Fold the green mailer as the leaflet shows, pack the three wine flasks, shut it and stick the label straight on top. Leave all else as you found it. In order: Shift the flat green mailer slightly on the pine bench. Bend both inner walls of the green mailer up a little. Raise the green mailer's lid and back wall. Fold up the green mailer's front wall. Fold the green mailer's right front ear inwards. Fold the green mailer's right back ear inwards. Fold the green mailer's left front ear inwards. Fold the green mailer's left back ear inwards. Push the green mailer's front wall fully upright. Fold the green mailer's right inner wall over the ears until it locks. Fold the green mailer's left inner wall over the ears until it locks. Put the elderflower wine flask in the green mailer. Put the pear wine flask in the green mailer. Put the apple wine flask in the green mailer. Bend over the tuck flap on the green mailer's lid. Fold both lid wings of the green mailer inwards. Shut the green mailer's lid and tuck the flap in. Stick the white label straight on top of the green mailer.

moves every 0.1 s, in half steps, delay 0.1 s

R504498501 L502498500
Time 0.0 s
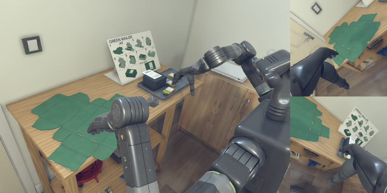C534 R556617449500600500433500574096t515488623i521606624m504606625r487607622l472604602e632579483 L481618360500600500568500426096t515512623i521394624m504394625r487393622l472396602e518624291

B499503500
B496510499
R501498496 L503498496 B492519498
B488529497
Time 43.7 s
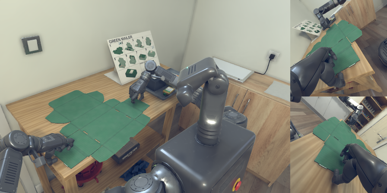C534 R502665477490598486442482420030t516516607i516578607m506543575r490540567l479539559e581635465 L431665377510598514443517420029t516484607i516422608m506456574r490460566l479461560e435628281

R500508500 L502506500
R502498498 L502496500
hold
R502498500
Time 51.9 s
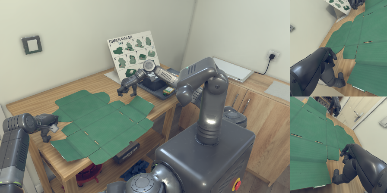C534 R486656480485599493409483461030t516516607i516578607m506544574r490540567l479539559e581635465 L411658402501598519493519402029t516484607i516422608m506456574r490460566l479461560e430631298

R528478403503482494500 L445504477523514496500
R531492398503482494500 L447518475527516496500
R533498396503480494500 L449524476527516496500
R533498396503480494500e512500502 L453522478525514498500
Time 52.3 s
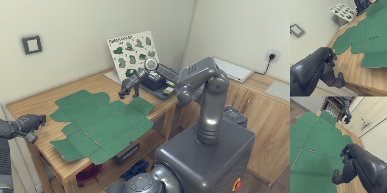C534 R491650461490599495414488450030t516516607i516578607m506544574r490540567l479539559e586633466 L399657399507594535484535408029t516484607i516422608m506456574r490460566l479461560e431635297

R533498396503480494500 L474512488514508500500
R533496394503480492500 L493504495504502501500
R533496396503480492500
R533500394503480494500
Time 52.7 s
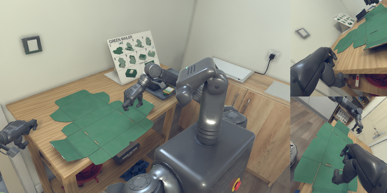C534 R498649438495600497422494437030t516516607i516578607m506544574r490540567l479539559e587633466 L392661396511589545479546414029t516484607i516422608m506456574r490460566l479461560e432639299

R525514397503482494500
R514530403503484494500
R499554421501490496500e467522491
R485570441500494500500e472530487
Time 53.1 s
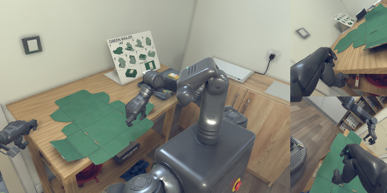C534 R502653415500600500432500427030t516516607i516578607m506544574r490540567l479539559e581634465 L392661396511589545479546414029t516484607i516422608m506456574r490460566l479461560e432639299

R489548468
R498514489
hold
hold
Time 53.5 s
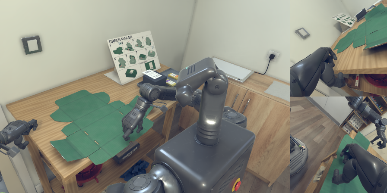C534 R500663407500600500434500425030t516516607i516578607m506544574r490540567l479539559e578639464 L392661396511589544479546414029t516484607i516422608m506456574r490460566l479461560e432639300

R502498500500500500500
Lt513494504i500493502m500500505r500501501
Lt538475502i501470507m498489532r499500517l500501506
Lt550455491i503448498m497446551r496473548l497494527
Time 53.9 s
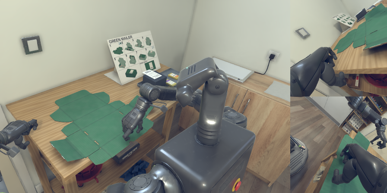C534 R500663407500600500434500425030t516516607i516578607m506544574r490540567l479539559e578639464 L392661396511589544479546414028t524481609i516418610m506457578r490460567l479461560e432639299

Lt539440475i509448487m498403528r493421545l487459543
Lt509439467i509467484m500404492r493403514l477426523
Lt489455473i507486489r496425483l484427497
Lt484475485i503495495l496458484
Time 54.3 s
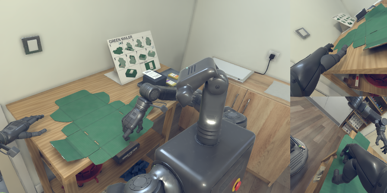C534 R500663407500600500434500425030t516516607i516578607m506544574r490540567l479539559e578639464 L392661396511589544479546414039t571412583i524359600m504356611r483375613l459405603e432639300

Lt490492496m501495495r500490490l500485488
R504500501 L504500503t494498501r500497496l502495494
R504514501 L502514511t496499501r500498498
R504528501502500502500 L503532519t495498501e499508518
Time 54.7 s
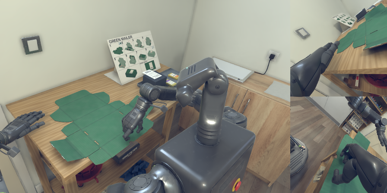C534 R500663407500600500434500425030t516516607i516578607m506544574r490540567l479539559e578639464 L392661396510589545479546414030t557397575i526357597m505346602r482356598l460378586e432639300

R504526499510500512500 L504542525t498499499l500499500
R504516499519500521500 L504540525500500500500t501500499l500500501
R505512497524500526500 L506542523t502500499l500500501
R505512497524500528500 L503538521
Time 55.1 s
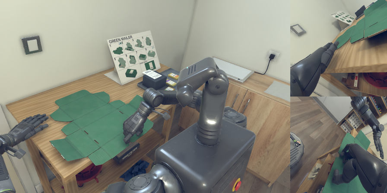C534 R500668408489599510434500425030t516516607i516578607m506544574r490540567l479539559e581641463 L393671402511589544479546414029t556396574i526357597m505346602r482355597l460377585e432642304

R504512499520500526500 L502522514t500500501
R504512499519500521500 Lt501500500
R502510500515500519500
R502508500512500514500 L505498505498502500500
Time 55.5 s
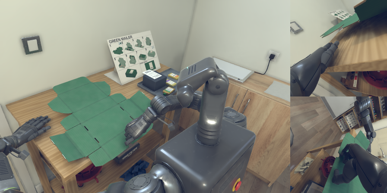C534 R500670408472593525433500425030t516516607i516577607m506544574r490540567l479539559e585643463 L393675404511589544479546414030t557396574i526357597m505346602r482355597l460377586e433644308

R502506500507500509500 L520498538498508500500t499500500
L537496575500516500500
R502502500500500500500 L546496591500518500500
L548496591500518502500
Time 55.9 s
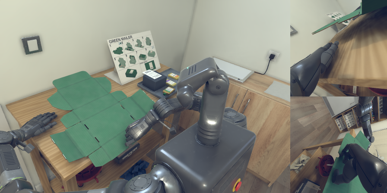C534 R499671408467590529433500425030t515516607i516578607m506544574r490540567l479539559e586645463 L398675415515589543472545415029t556396574i526357597m505346602r482355597l460377586e433645316

L551496585500518502500e511488585
L555496584500518500500e515484585
L558496582500516500500e522486587
Rt502499500 L557498576502516500500e529486586
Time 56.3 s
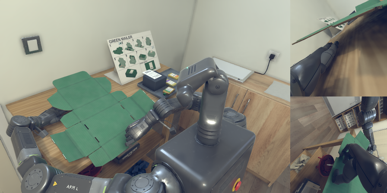C534 R499671408467590529433500425030t515516607i516578607m506544574r490540567l479539559e586645463 L409675434521589540461545420030t556396574i526357597m505346602r482355597l460377586e435643335

L535498544
L512498514500502502500
R500502500
L502496498
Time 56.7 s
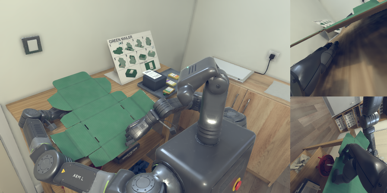C534 R500671408467590529434500425030t516516607i516578607m506544574r490540567l479539559e586645463 L415675442522589539456545422030t556396574i526357597m505346602r482355597l460377586e439641346

hold
hold
R500496500490500488500
R500490502480500476500
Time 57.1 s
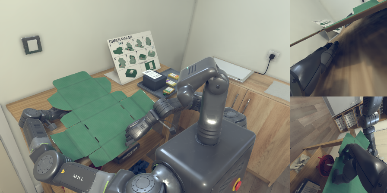C534 R500671408468590529434500425030t516516607i516578607m506544574r490540567l479539559e586645463 L416675442522589539456545422030t556396574i526357597m505346602r482355597l460377586e439641346

R500484502476500474500
R500480502476500474500
R499470504474500473500
R500460512474500475500t499500500
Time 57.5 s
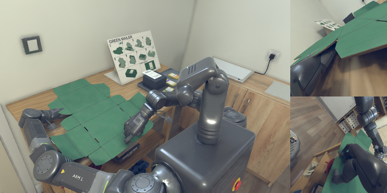C534 R500667408487599511434500425030t517516607i516578607m506544574r490540567l479539559e582641464 L415675442522589539456545422030t556396574i526357597m505346602r482355597l460377586e439641346

R502462541476502488500
R504468574475504502500
R507476596476506512500
R505482604479506517500
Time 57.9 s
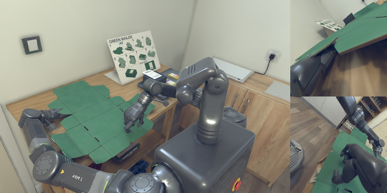C534 R500660419492599492432489427030t516516607i516578607m506544574r490540567l479539559e586640464 L415675442522589539456545422030t556396574i526357597m505346602r482355597l460377586e439641346

R505484604481506519500
R505486596481506519500
R503490559488504512500
hold
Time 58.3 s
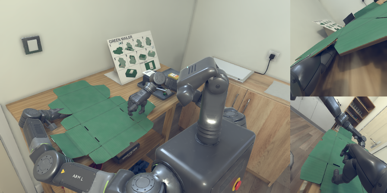C534 R501657440478595478432469434030t516516607i516578607m506544574r490540567l479539559e597643464 L416675442522589539456545422030t556396574i526357597m505346602r482355597l460377586e439641346

R500498498
hold
hold
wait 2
R501498496
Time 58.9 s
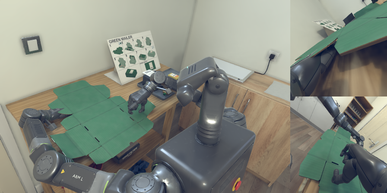C534 R501657441478595478432469434030t516516607i516578607m506544574r490540567l479539559e598644463 L416675442522589539456545422030t556396574i526357597m505346602r482355597l460377586e439641346

hold
R500498498
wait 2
Rt504502501i500503502m500500501
Rt527516504i500519506m499499515r500499504l500500501
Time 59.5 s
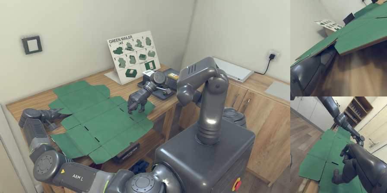C534 R501657440478595478432469434030t516516607i516578608m506544574r490540567l479539559e598644463 L416675442522589539456545422030t556396574i526357597m505346602r482355597l460377586e439641346

Rt546536497i502540505m498528546r498509534l500500514
Rt547554482i506550495m497581544r494551553l492522540
Rt524562469i508541486m499601513r492596530l483565536
Rt495554469i508520489m500575485r494588500l481577512
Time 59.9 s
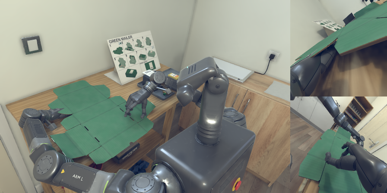C534 R501657440478595478432469434038t569559600i520626610m504596627r486568616l477548591e598644463 L416675442522589539456545422030t556396574i526357597m505346602r482355597l460377586e439641346

Rt486534478i505509492m501532482r499549482l488560485
Rt490515490i503506494m501511491r501513490
Rt494505498m500506494r500508492l500509492
R497510493t495502501m500505495r500506493
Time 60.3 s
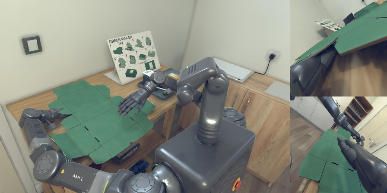C534 R501657440478595478432469434029t561603573i526642598m504650606r483639604l460621587e598644463 L416675442522589539456545422030t556396574i526357597m505346602r482355597l460377586e439641346

R489530482e492510497
R481546477m500501499r500502498e491516494
R481550477l500500499
R487546480
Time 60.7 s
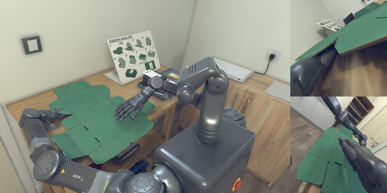C534 R497664437478595478432469434030t556604574i527643597m504653602r482645597l460623585e597646463 L416675442522589539456545422030t556396574i526357597m505346602r482355597l460377586e439641346

R492540487l500500499
R495534491
R499532496l500500501
R500530498
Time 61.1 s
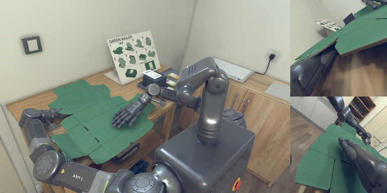C534 R495673435478595478432469434030t556604574i527643597m504653602r482645597l460623584e596651461 L416675442522589539456545422030t556396574i526357597m505346602r482355597l460377586e439641346

R502530498r500499500
R502526498r500499501
R502516498503500496500r501497503l500498501
R502510498m500496505r501498503
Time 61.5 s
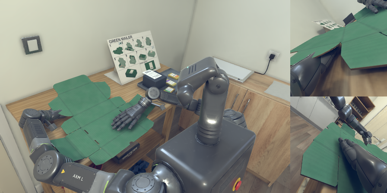C534 R495677435476594477432467434032t556604574i527645595m504656598r482648593l460624584e597653460 L416675442522589539456545422030t556396574i526357597m505346602r482355597l460377586e439641346

Rr501497504l500499501
Ri500498502m500495506l500499501
R504510499m500494507r501495506
R504514499l501498502
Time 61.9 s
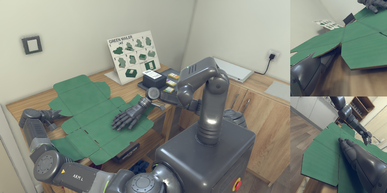C534 R495678435475594477433466434032t556604574i527644595m504656598r482648594l460624584e597654460 L416675442522589539456545422030t556396574i526357597m505346602r482355597l460377586e439641346

R504516499i500498503m501493508r501494507
R504516499r501494507
R504516499i500497504m501492509r501493508l500498502
R504516499i500497503m500491510r501493508l500498502
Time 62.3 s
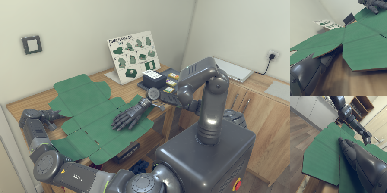C534 R495678435475594477433466434032t556604574i527645595m504656599r482647595l460623584e597654459 L416675442522589539456545422030t556396574i526357597m505346602r482355597l460377586e439641346

R504516499r501492509l500498502
Ri500497504m500491510l500499502
Ri500496505m501490511l500499502
Rr501492508l500499502
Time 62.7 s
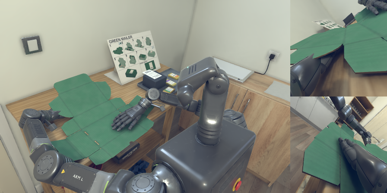C534 R495679435474594477433465434032t556604574i527645595m504655600r482646596l460622586e597655459 L416675442522589539456545422030t556396574i526357597m505346602r482355597l460377586e439641346

Ri500495505m501490511l500501499
R504516499m501490511 L503492496500502498500
R506518499m501490511r502493508 L507484495502506498500
Rm501490510 L514476490504508499500
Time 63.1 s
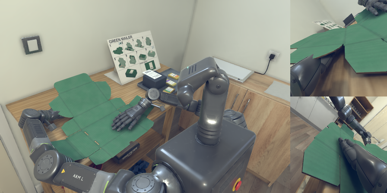C534 R495678434474594476433465435031t556604574i527644596m504655601r482645597l460622586e597655459 L416675442524589540456546423030t556396574i526357597m505346602r482355597l460377586e439641346

Rm501489511 L521470483
L528470474
R506518499r501493507 L533472469
Rm500489511 L540476466t499499500
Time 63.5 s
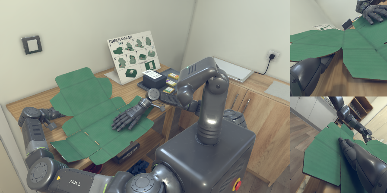C534 R495678434474593476433464435031t556604574i527644596m505654601r483645597l460623586e597655459 L420669438525588540454547425029t554396574i526357597m505346602r482355597l460377586e437642340

Ri499495505 L543482462
R506520501m500488511 L543486462t503501500
L543490462t505501500e491504444
Ri499495506 L542494464t509503499
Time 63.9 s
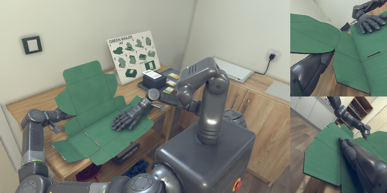C534 R495679434474593476433464435030t556604574i527644596m505654601r482645597l460623586e597655459 L429666430525588540454547425027t549394575i526357597m505346602r482355597l460377586e434645326

Rm500488512 L542498464498502502500t508502499
Ri499494507m500487512 L540502464495502503500
Rm500487513 L536508465495502503500t506502500
L531512469495500505500t507503500
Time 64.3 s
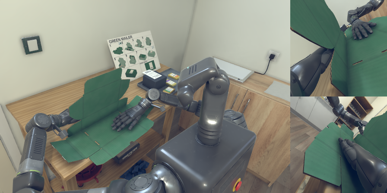C534 R495679434473593476433464435030t556604574i527644596m504654601r482645597l460623586e597655459 L437665422524589538453545424028t552394574i526357597m505346602r482355597l460377586e433644316

Rm500487513 L527514474493500505500
L520514479495502503500t507503501
Rr502493507 L517514482495502503500
L512510488t508504501
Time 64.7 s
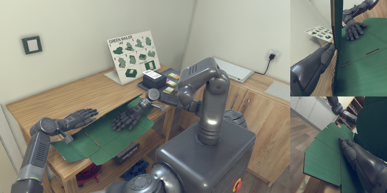C534 R495679434473593476433464435030t556604574i527644596m504654601r482645597l460623586e597655459 L442668417522591534453541422029t555395574i526357597m505346602r482355597l460377586e433644309

hold
Rm500487513
hold
R506520501m500486514 Lt509505501
hold
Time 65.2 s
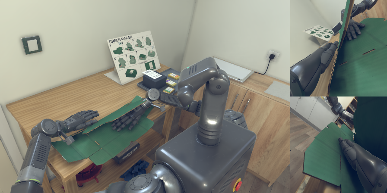C534 R495679434473593476434464435030t556604574i527644597m504654601r482645598l460623586e597655459 L443669416522592533453540421029t554395574i526357597m505346602r482355597l460377586e433644308

hold
L490490515504502501500t508504501
Rr502494506 L475478530508502499500e497498530
L463478541512500498500e499500542
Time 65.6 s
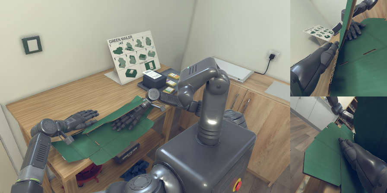C534 R495678434473593476434464435030t556604574i527643597m504654602r482644598l460623586e597655459 L442669417523591534453540422031t558398574i526357597m505346602r482355597l460377586e433645309

L456486546511500496500e502506551
L454498547507500497500t501500500e505504559
L453510543
Rr501495506 L451518539
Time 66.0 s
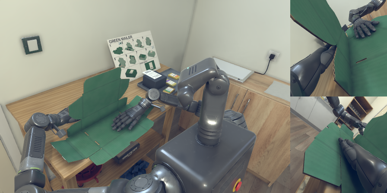C534 R495678434473593475433464435030t556604574i527643597m504654602r483644598l460623586e597655459 L433666427526588539454547425033t562399575i526357597m505346602r482355597l460377586e433645320

Rm500486513 L451526527t495497500
L443520489500492502500t494497500
Rr501495505 L431508448500486502500
Rm500485514r501495505 L427502425500484502500e489494442
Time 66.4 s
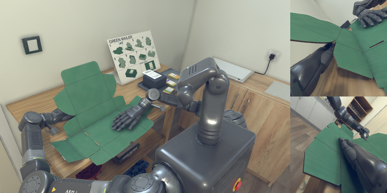C534 R495679434473593475434464435030t556604574i527644597m505654601r483645598l460623586e597655459 L421671431525588540455547424031t559397575i526357597m505346602r482355597l460377586e435645329

R506516501 L432502420500486500500t498499500e489492442
R506498501508500487500 L434502420500486500500t499500500e493494446
R506474501510502485500 L434502422498486502500e496494451
R506450499510508485500 L434500422498484502500t501500500e495490457
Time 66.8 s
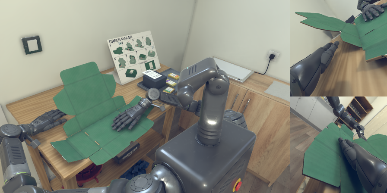C534 R495677434475594476433465435028t556604574i527642599m504652603r482643599l460623586e597655459 L405672415520588543464547419029t555396575i526357597m505346602r482355597l460377586e432644317

R509436497508518491500i500501499m500489509r500502498 L439494423498486500500t501500500e498488459
R509436495505528497500i501504495m499500500r499504496 L462470421500490500500
R509446495502534500500i501505495m500510491r499504496 L488446421500494502500
R509452493502536502500m500513488r499502497 L508428426t501500500
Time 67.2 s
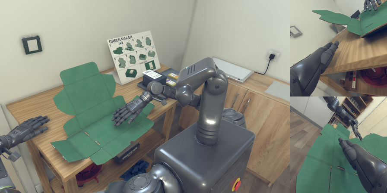C534 R496666434478596483423472442021t556604574i526640600m504639615r483643600l460623586e598647463 L392670398515589544472546416030t556396575i526357597m505346602r482355597l460377586e432642306

R509456493502536502500m500510491 L523424435498500500500
R507458495499536504500m500505495 L539422448494504501500
R507456495499536504500 L555424460489508504500t499500500
R509456495499538504500 L573428477485512506500t498499500e503460466
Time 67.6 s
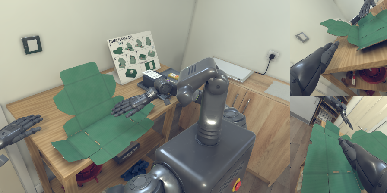C534 R497656433472596491411471465030t556604574i527644597m504654602r482644597l460623586e603642464 L396654383514590542472544415030t558397574i526357597m505346602r482355597l460377586e433635290

R507456495501538504500m500499500 L585434489481514507500
R507458495502536502500m500499500 L588438496481516507500t500499500
R507456493500536502500m500503495 L587438498481516507500t500500499
R507456493499536504500 L587438498481516507500t501500500
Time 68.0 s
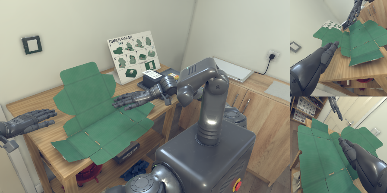C534 R498647432469595500405469491027t556604574i527643597m504648608r482644597l460623586e603638465 L413640379512595529461531413030t556396574i526357597m505346602r482355597l460377586e433627285

R507456493501536504500 L584442497481514507500t499500500
R507456493502538502500 L553462498487510506500
R507458493502536502500 L520486499
R503474494500522502500m500499500 Lt498499500
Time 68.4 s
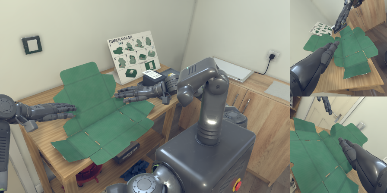C534 R499637431467594510408466517028t556604574i527643597m504650606r482644597l460623586e595633466 L428629378508599515451517414030t558397574i526357597m505346602r482355597l460377586e432623289

Rm500503496
hold
hold
R504498501
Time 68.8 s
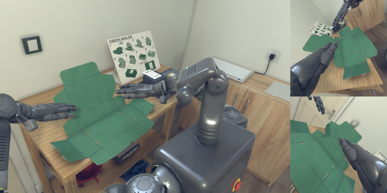C534 R499634431468594513410465526028t556604574i527643597m504649607r482645597l460623586e591631467 L429629378509599515451517415029t555396574i526357597m505346602r482355597l460377586e432623289

hold
R504498503
hold
R504500501
hold
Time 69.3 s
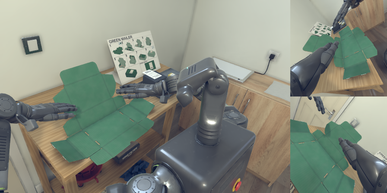C534 R499634431468594513410465526028t556604574i527643597m504650606r482645597l460623586e591631467 L429629378509598515451517415029t556396574i526357597m505346602r482355597l460377586e432623289

hold
B499500501
B493497511
B483491528
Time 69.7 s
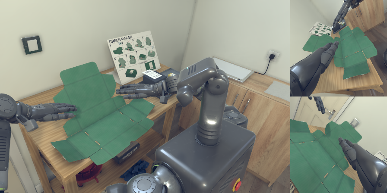C534 R499635431468594512410466526028t556604574i527643597m504650606r482645597l460623586e591631467 L429629377509598515451517414029t556396574i526357597m505346602r482355597l460377586e432623289

B476486541
B474486543
B480490533
B490495515
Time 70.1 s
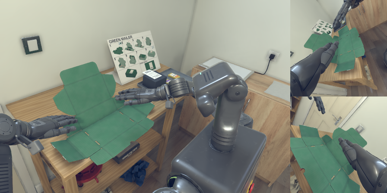C534 R501634419466594509408465515028t556604574i527643597m504650606r482645597l460623586e587631466 L437628357506598516461517409029t556396574i526357597m505346602r482355597l460377586e448623271

hold
hold
hold
hold
